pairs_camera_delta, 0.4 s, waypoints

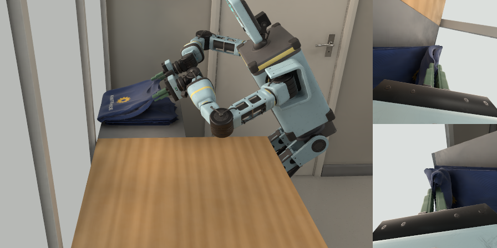R -168 -229 2070, -89 45 12, 45 77 45, 7. L -143 -125 1859, -89 45 12, -45 -77 -45, 6. Base. Camera 874, 3 -89 -45

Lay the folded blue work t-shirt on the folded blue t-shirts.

R: position x=+10 y=+12 z=+7 rotation rx=+0.0 ry=+0.0 rz=+0.1 grip=-1 | L: position x=+11 y=+12 z=+7 rotation rx=+0.0 ry=-0.1 rz=+0.1 grip=-1 | base forward=+0 left=+0 turn_left=+0.0
